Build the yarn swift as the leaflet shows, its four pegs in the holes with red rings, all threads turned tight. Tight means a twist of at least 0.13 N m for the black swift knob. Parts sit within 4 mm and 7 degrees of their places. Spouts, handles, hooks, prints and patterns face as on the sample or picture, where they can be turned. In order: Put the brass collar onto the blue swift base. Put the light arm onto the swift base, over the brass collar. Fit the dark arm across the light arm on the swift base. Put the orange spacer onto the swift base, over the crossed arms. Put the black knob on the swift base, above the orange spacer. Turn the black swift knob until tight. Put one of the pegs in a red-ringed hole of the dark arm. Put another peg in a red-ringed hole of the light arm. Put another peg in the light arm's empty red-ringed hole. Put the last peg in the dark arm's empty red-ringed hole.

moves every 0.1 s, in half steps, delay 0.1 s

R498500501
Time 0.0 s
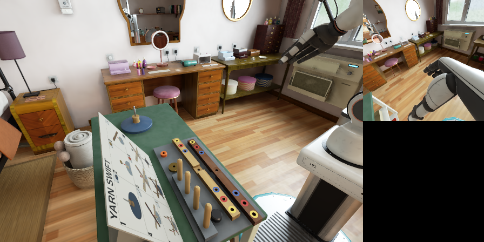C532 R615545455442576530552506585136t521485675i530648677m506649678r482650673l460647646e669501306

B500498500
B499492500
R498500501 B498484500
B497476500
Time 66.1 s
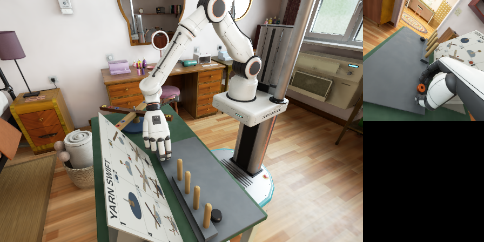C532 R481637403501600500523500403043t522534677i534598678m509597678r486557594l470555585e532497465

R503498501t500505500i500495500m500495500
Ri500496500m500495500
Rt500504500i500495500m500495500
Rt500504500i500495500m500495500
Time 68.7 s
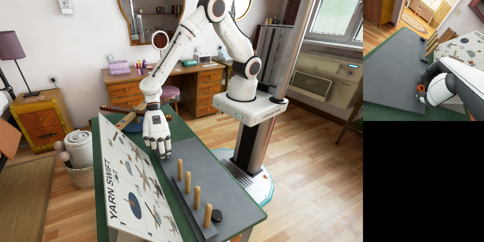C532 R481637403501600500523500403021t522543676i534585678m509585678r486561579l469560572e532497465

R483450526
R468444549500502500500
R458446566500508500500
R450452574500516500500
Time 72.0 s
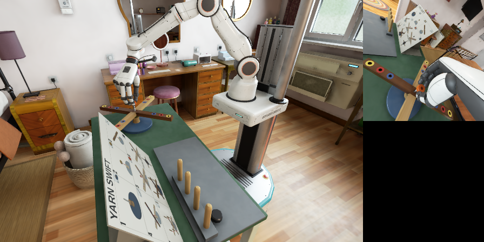C532 R435604469500600500471500404021t522543676i533585678m509585678r486561579l469560572e532493495

R506516498t500509498i500496499m499494498
R502516499
R502514499
R504514499
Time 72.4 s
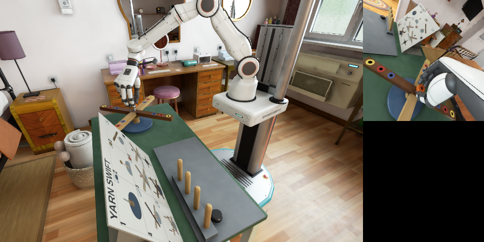C532 R435608469500600500471500404021t522543677i534585678m509585678r486561579l469560572e530494495

R504512499
R503512501
R503512501
R503514501
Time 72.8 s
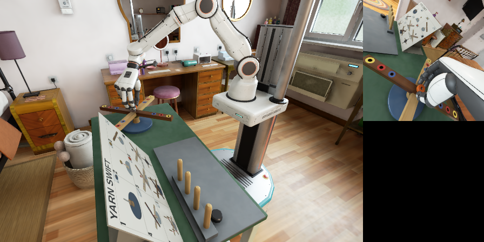C532 R435611469500600500471500404021t522543677i534585678m509585678r486561579l469560572e530495495

R502514499
R502512499
R503506501
R504500500
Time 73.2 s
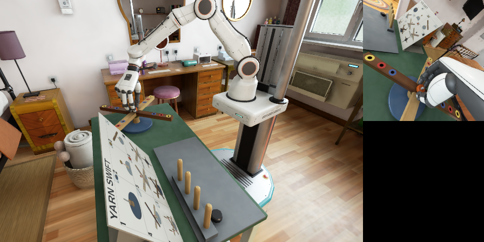C532 R435614469500600500471500404021t522542677i534584678m509585678r486561579l469560572e528496496

hold
hold
Rt500507499i499498499m500496498
Rt500502500i500499500m500499500
Rt500499500i500501500m500501500
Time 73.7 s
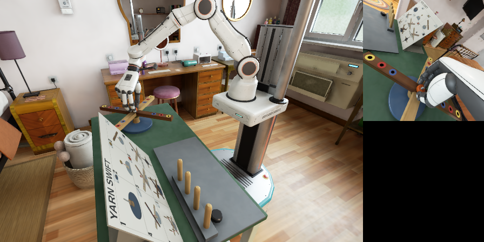C532 R435614469500600500471500404021t521543677i534584678m509585678r486561579l469560572e528496496

Rt500499500i500501500m500501500
Rt500498500i500502500m500502500
Rt500497500i500503500m500502500
Rt500494500i500507500m500507500r500499502l500499502
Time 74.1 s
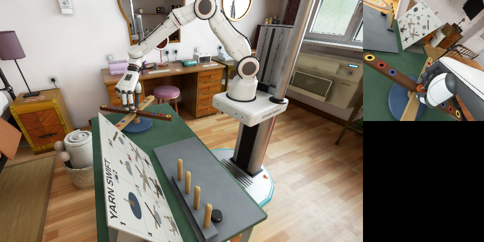C532 R435614469500600500471500404024t521541677i534586678m509587679r486561579l469560572e528496496

Rt500487500i500513500m500515499
Rt501482499i500514500m500516499r500497508l501497507
Rt501483500i500510500r500498506l502496506
Rt500489499i500506500m500503500r500496506l501498507
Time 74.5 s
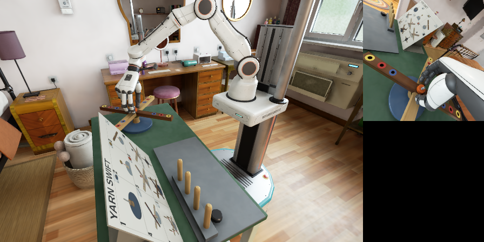C532 R435615469500600500471500404049t521529676i534599678m509601678r486559583l469558575e528496496

Rt500502500i500504500r500498505l501499505
Rt500508500l500501504
Rt500508501r500500503l501500503
R502494499t500501500r500501503
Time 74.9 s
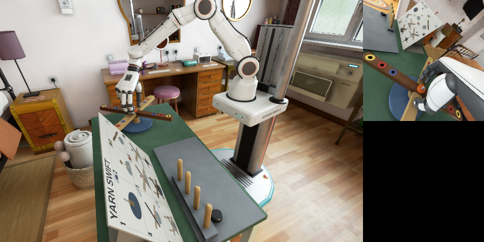C532 R435615469500600500471500404059t522524676i534604678m509604678r486556591l470555583e528496496

R502478499t500504500i500497500m500498500r500501501l501500499
R503464497500502500500t500507499i499495499m500496499r500501497l501500496
R517460478497512499500t500508499m500496499r500500496
R532468457497522499500t500499500i500501500m500501500r500500502l500500502
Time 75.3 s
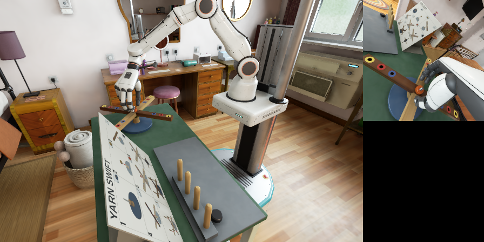C532 R435611469500600500470500405051t522530676i534602677m509602677r486557592l470556583e530494495

R543478440496530500500i501503501m500503501r500500503l500500503
R548486431494534500500
R549490429496536500500t500499501r500501501l500500501
R548492427496538501500
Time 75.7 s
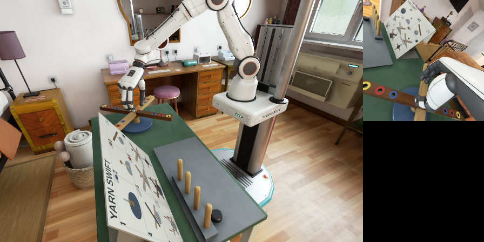C532 R445606454501600496447497415053t522529676i534603678m509603678r486557593l470555584e545484489

R548496427494536502500
R548498431495536504500
R548500431497536503500
R545500430497536503500
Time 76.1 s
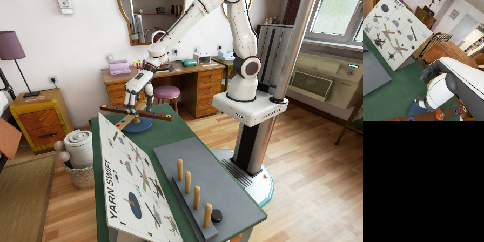C532 R453605440498600494428494431053t522529677i534603678m509603678r486557594l470555585e555479485

R543498429498536505500
R543496429499536507500
R543496429499536507500
R545496428498534505500
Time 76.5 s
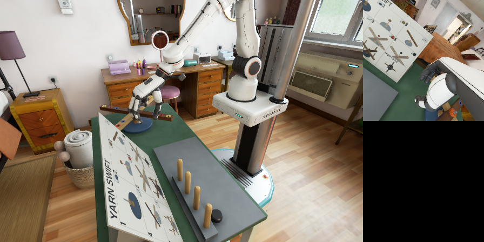C532 R462605425493600494412491454053t522529677i534603678m509603678r486557594l470555585e565476481

R546494426498534505500
R549494424500536504500
R553494423500536504500
R559494421500536504500
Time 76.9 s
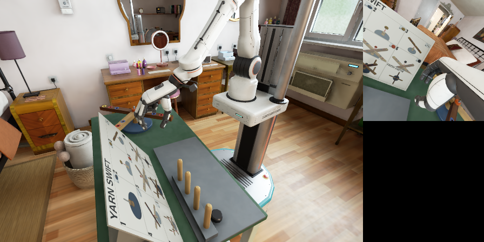C532 R474604406486599496402486484053t522529677i534603678m509603678r486557594l470555585e570477472

R565494420501536504500
R570492422501536502500
R574492425501534502500
R575492429501536502500
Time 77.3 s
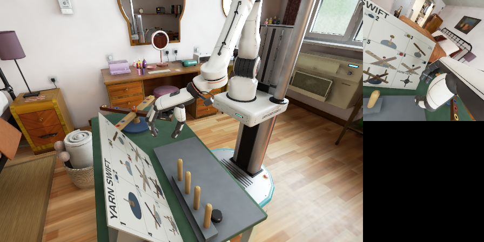C532 R486603392483598501402483508053t522529677i534603678m509603678r486557594l470555585e571479463

R576492431502536499500
R575494434500536500500
R571494435500536500500
R565496437497536499500
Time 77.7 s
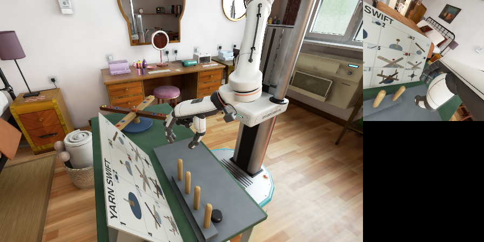C532 R503601377481598506408480535053t522529677i534603678m509603678r486557594l470555585e574485447

R559498438496536500500
R553500438496536500500
R541504436493534499500
R534510435491536499500
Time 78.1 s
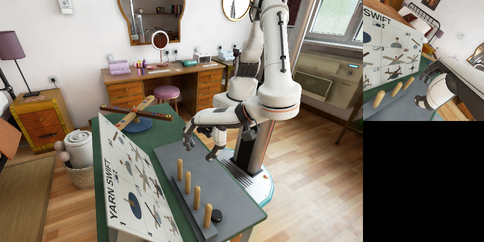C532 R518601363482598510422480559053t522529677i534603678m509603678r486557594l470555585e576496432

R527516438489536500500
R520522436487534501500
R512530437485534500500
R506540439483534500500
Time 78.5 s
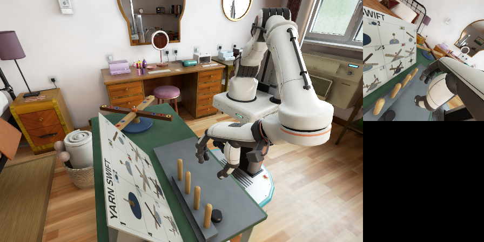C532 R526605347484598507443485581053t522529677i534603678m509603678r486557594l470555585e575518414

R499552444483532500500
R499560449483530500500
R497564460484524502500
R497560471486518501500
